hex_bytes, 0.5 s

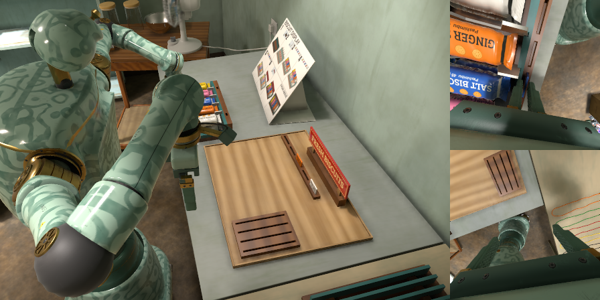R -91 525 494, 0 100 0, 10 0 -99, 110. L -213 785 1143, 0 100 0, -98 0 -20, 12. Base. Camera 838, -2 66 75, 100 3 0

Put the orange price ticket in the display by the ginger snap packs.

8008008008008008000008267E25D6800800800E47800800800
